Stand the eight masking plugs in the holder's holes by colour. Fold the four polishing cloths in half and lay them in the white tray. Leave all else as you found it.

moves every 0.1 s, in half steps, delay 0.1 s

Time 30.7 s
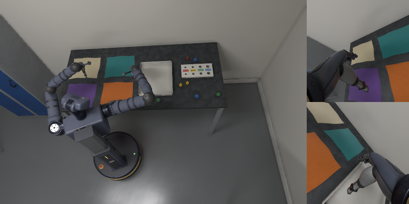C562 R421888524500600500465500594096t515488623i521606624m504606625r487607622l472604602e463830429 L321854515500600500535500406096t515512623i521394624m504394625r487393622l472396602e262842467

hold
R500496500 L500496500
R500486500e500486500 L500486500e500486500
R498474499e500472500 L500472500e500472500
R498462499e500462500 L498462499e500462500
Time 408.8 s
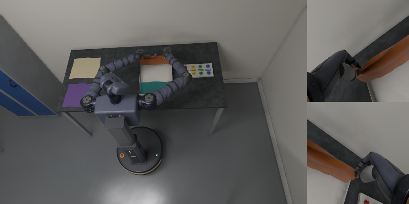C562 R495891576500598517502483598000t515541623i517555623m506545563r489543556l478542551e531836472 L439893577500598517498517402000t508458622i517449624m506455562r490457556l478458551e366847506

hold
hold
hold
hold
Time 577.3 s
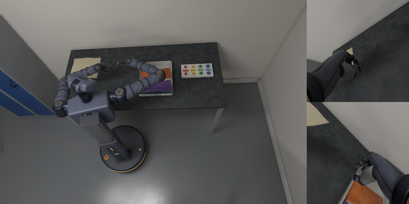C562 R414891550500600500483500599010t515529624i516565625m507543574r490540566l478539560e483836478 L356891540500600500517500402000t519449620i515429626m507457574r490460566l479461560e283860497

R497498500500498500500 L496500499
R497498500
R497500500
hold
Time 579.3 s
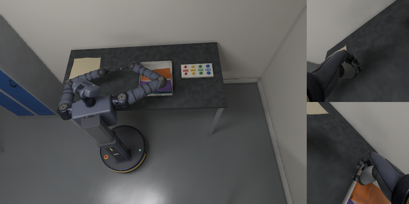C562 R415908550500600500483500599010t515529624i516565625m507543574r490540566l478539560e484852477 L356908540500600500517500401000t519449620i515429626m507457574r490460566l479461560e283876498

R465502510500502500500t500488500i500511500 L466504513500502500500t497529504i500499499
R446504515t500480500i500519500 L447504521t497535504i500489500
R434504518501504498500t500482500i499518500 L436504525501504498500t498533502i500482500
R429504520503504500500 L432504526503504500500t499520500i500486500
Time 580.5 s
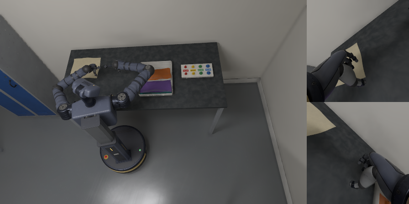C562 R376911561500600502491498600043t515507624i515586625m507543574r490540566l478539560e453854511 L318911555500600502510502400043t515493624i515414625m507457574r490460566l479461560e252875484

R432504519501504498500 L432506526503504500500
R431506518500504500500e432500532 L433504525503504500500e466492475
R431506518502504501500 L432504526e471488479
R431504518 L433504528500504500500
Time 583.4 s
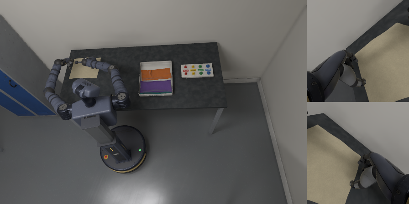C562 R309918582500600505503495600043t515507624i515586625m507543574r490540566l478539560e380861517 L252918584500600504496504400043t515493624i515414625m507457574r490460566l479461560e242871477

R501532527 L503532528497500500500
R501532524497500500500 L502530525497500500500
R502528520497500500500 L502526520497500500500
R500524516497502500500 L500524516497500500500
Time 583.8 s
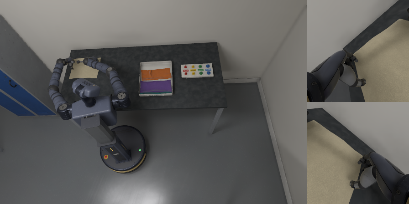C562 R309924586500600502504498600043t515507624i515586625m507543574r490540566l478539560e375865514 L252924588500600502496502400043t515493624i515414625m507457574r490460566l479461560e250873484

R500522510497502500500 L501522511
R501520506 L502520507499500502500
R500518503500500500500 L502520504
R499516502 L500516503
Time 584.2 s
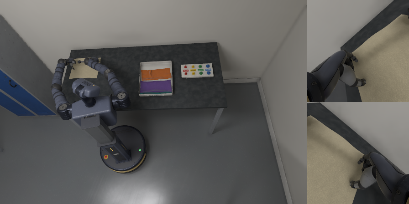C562 R309929588500600501504499600043t515507624i515586625m507543574r490540566l478539560e370867512 L252929590500600501496501400043t515493624i515414625m507457574r490460566l479461560e255874487

R502512501 L500512500
R502510501500500500500 L500510500
R500508500 L500508500
L500504500
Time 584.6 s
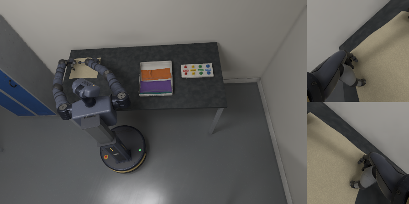C562 R309931588500600501504499600043t515507624i515586625m507543574r490540566l478539560e369869510 L252931590500600501496501400043t515493624i515414625m507457574r490460566l479461560e256875487

R500504500 L500506500
L500506500498500499500
hold
Lt501499500
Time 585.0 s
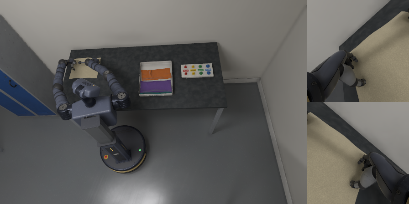C562 R309931588500600500504500600042t515508624i515586625m507543574r490540566l478539560e368869510 L252931590500600500496500400043t514493624i515414625m507457574r490460566l479461560e256874488

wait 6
Rt500503500i500496500 Lt501496500i500503500
Rt500511500i500488500 Lt500488500i500512500
Ri500487500
Rt500511500i500488500 Lt501489500i501512500
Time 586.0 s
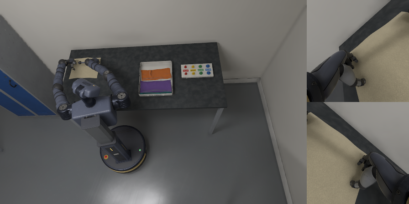C562 R309931588500600500504500600032t515512625i515575625m507543574r490540566l478539560e368869510 L252931590500600500496500400032t514486624i514421626m507457574r490460566l479461560e256874488

Rt501508499i501494499m500500499l501500499 Lt501490500
Rt502517498i502487497m500500497r500500497l501500497 Lt501491500
Rt502525495i503480494 Li500506500
Rt502524495i502481495m500500497r500500497l501500497 Lt500502500i500506500
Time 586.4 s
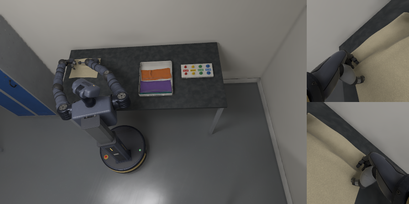C562 R309931588500600500504500600011t516526623i517561622m507543572r490540564l479539557e368869510 L252931590500600500496500400027t515482625i515425626m507457574r490460566l479461560e256874488

Rt501517496i501486497m500500497r500500497l500500498 Lt500496499i500504499
Rt499489504i498516505m500500502r500500502l500500502 Lt501486497i501513497m500500498r500499498l500499498
Rt498484504i497521505m500499503l500500502 Lt502477495i503520495m500500497r500500497l501500497
Ri498520504l500499502 Lt502474494i503521494m500500497r500500497l501500497
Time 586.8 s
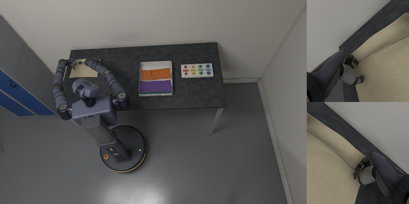C562 R309931588500600501504499600008t516531623i516565625m507543572r491540564l479539558e368869510 L252931590500600500496500400012t515474623i516437623m507457572r490460564l479461558e256875488

Rt499488502i499508501m499500502r500500502l500500502 Lt502482495i502514496m500500497r500500497l501500497
Rt499491502 Lt499512503i497485504m499500502r500500502l500500502
Rt499491501 Lt499516504i497482505r500500502l500500502
Lt499518504i497480504m500500502r500499503
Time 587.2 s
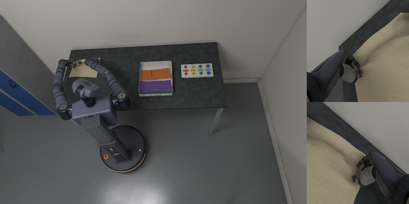C562 R309931588500600501504499600019t515524625i515572625m506543574r491540566l479539560e368869510 L252931590500600500496500400008t515470623i516437624m506457573r490460564l479461558e256875488

Ri500498500 Lt499513502i498485502m500500502r500500502l500500502
Li499488501
hold
Rt500497501i500498500 Li499494501
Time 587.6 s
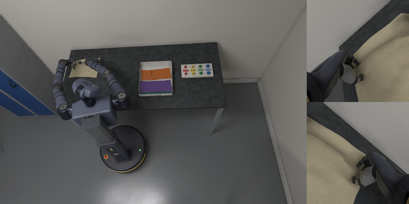C562 R309931588500600501504499600021t515521624i515571626m506543574r491540566l479539560e368869510 L252931590500600500496500400022t515479625i515426626m506457574r490460566l479461560e256874488

Li499496501
Ri500498500 Lt500503501i499497501
Rt500498501 L497508500499500502500i499498500
Rt500498500 Lt501500500
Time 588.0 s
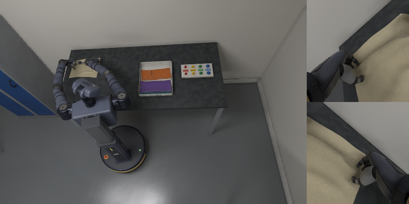C562 R309931588500600501504499600020t515522625i515570626m506543574r491540566l479539560e368869510 L252931590500600501496501400024t515481625i515426626m506457574r490460566l479461560e256874488

Lt501499500i500499500
Rt500501500i500497500 Lt500497500i500502500
Rt500506500i500494500 L497506500t500493500i500507500
R499504502 Lt500492499i500508499
R499504504t500507500i500494500 Lt500491499i500509499
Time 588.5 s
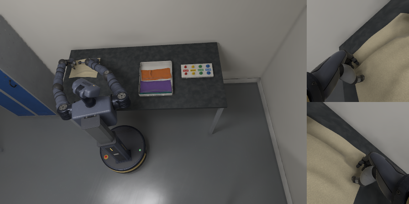C562 R309931588500600500504500600016t514524625i515566626m506543574r491540566l479539560e368869510 L252930590500600500496500400021t515478625i514427626m506457574r490460566l479461560e257874488

Rt501508499i500494500 Lt500493499i501509499
Rt501504499i500494500
Ri500493500 Lt500496500i501508500
Ri501493499 Lt500497500i500502499
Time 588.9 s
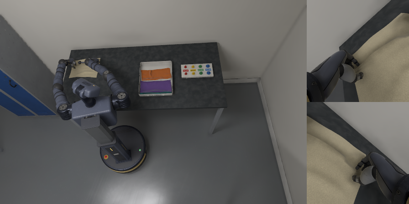C562 R309931588500600500504500600011t514526625i516560626m506543574r491540566l479539560e368868510 L252931591500600501496501400011t515470624i515432626m506457574r490460566l479461560e257874488

Ri501493499 Lt500496500
Ri501493499 Lt500496500
Lt500496500
Ri501495499 Lt500495500i500501500
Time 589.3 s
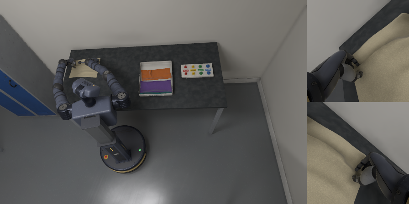C562 R309931588500600501504499600006t515527624i516553626m506543574r491540566l479539560e368869510 L252931590500600500496500400006t515466625i515433625m506457575r490460566l479461560e256874488

Ri501495499 Lt500495500
Rt500503500i500498500 Lt500494500
Rt501508498i501495498m500500499r499500499l500500499 Lt500493499
Rt501513497i501490496m501500497r500500497l500500497 Lt500492499
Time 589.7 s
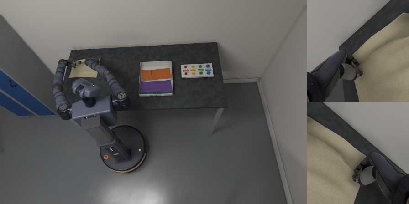C562 R309931588500600501504499600003t515528624i517549625m506543574r490540566l479539560e368869510 L252930590500600500496500400004t515464626i515433625m506457575r490460566l479461560e256874488

Rt501513497i502490496l501500497 L499506502t500491499
Rm500500497r500500497 Lt500491499
Rm500500497r500500497l501501498 Lt500492499
Rm500500497l500500498 Lt500493498i500502500
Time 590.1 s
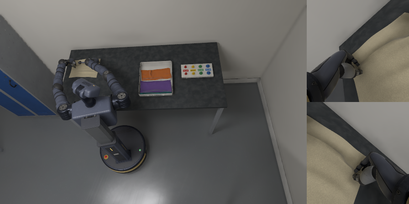C562 R309931588500600501504499600000t515530624i518548625m506543570r490540562l479540556e368869510 L252930590500600500496500400000t515460626i515433625m506457575r490460566l479461560e256874488

Rm500500497r500500497l500500498 Lt500491496i501507498m500500498r500500499l500500499
Rm500500497r500500497l500500498 Lt501485495i502513497m500500497r500500497l500500497
Rm500500497l500501498 Li502512497m500500497l501500497
Rm500500497r500501498l500501498 Lm500500497r500500497
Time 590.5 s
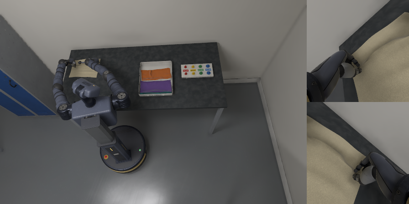C562 R309931588500600501504499600000t514530624i518547624m506543566r491540559l479540554e368869510 L252931590500600500496500400000t515454624i515437625m506457572r491460564l479461558e256874488

Rl500501498 Lm500500497r500500497l501499497
Rt502511497m500501498r499501498 Lm500500497
Lm500500497r500500497
Rm500501499r499501499l500501499 Lm500500497r499500497l500500498
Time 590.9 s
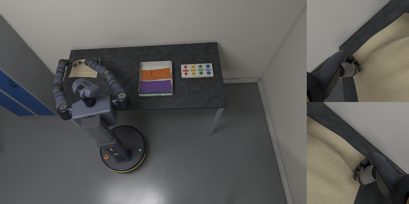C562 R309931588500600501504499600000t514531624i518545623m506544563r490541557l478541552e368868510 L252931591500600500496500400000t516452624i516436625m506456568r491460560l479460554e257874488

Rt502512497i500493497m500501499r500502499 Lt500490496i501512497m500500497l500500498
R502502501t502516496i501490496 L498504499t501487495i502515496m500500497r500499498l500500498
Rt503516495 L497502500i502516495m500500497r500499498l500499498
R501500498t503519495i502487494 L497500500m500499498
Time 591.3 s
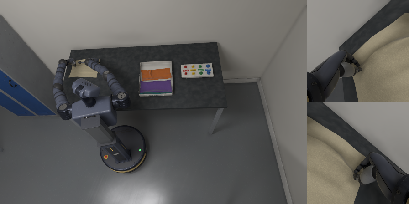C562 R309930588500600501504499600000t514531624i519543623m506545562r490543556l478542551e368868510 L252930591500600500496500400000t516452624i515437625m506456564r490459557l479460552e257874488

R501498498 L498500499t501486494m500499498r500499499
R500496500i501488494 L498496499l500499499
R498494499 L498494499r500498499
R498492499 L500492500
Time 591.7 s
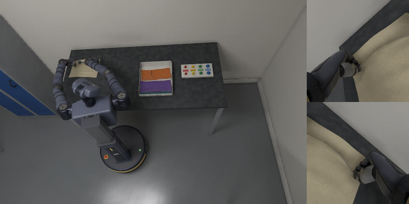C562 R309930588500600500504500600000t514533624i518544623m506545562r490543556l478542551e369868511 L252930590500600500496500400000t516452624i515437625m506455563r490458556l478458551e256874488

R500490500t503518494 L500490500
R501488498 L501488498
R501488498 L501488498
R500486500 L500486500
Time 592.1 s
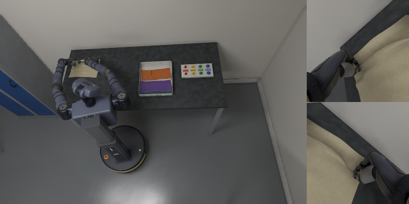C562 R309927588500600501504499600000t514533624i518544623m506545562r490543556l478542551e371867512 L252928590500600500496500400000t516452624i515437625m506455563r490457556l478458551e255873487

R498486499 L500486500
R501490498 L501490498
hold
hold
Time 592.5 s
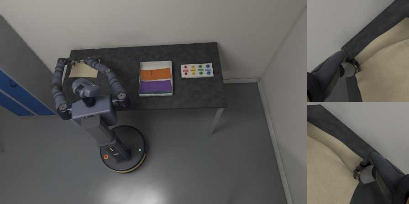C562 R309925588500600501504499600000t514533624i518545623m506545562r490543556l478542551e371866513 L252926590500600500496500400000t516452624i515437625m506455563r490457556l478458551e255872487

R500500500
hold
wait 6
R500492500 L500492500
R500484500e499486504 L501484498
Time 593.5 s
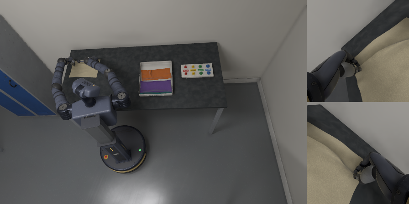C562 R309925588500600500504500600000t514533624i518545623m506545562r490543556l478542551e371866513 L252926590500600500496500400000t516452624i515437625m506455563r490457556l478458551e254872487

R500480500e502482504 L500480497
R501480498 L498480496
R501482498 L500480497
R502482501 L501482498
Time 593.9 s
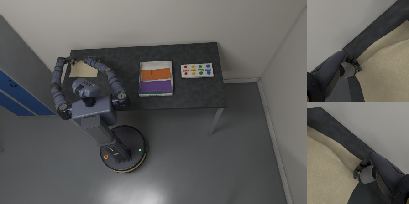C562 R309921588500600501504499600000t514533624i518545623m506545562r490543556l478542551e372863514 L252921590500600500496500400000t516452624i515437625m506455563r490457556l478458551e253871486

L501490498
R500496500
hold
hold
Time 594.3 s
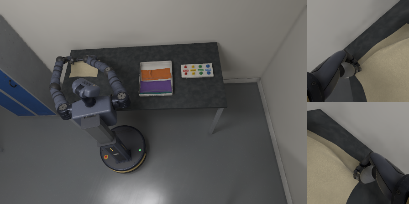C562 R309919588500600501504499600000t514533624i518545623m506545562r490543556l478542551e372862514 L252920590500600500496500400000t516452624i515437625m506455563r490457556l478458551e252870486

hold
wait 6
R501490498 L501490498
R500480497 L500480497
R500470497 L499468494503500500500
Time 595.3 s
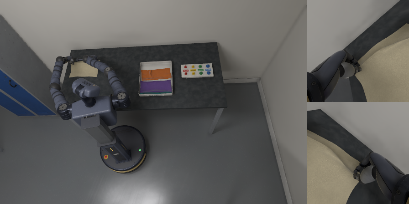C562 R309918588500600501504499600000t514533624i518545623m506545562r490543556l478542551e373861514 L252919589500600500496500400000t516452624i515437625m506455563r490457556l478458551e252869486

R499462494 L501460493
R501458493503500500500 L499456492e482478490
R501458493 L500456490
R502456494503500500500 L500456490503500500500
